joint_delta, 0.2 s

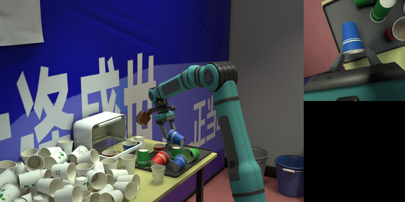R joints 37 19 94 -8 87 -21, 593 -441 801, -36 9 -93, 24 97 0, 64. Camera -174 1451 1462, 41 -88 -23, -91 -42 0

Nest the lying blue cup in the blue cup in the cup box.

R493422542562381454499
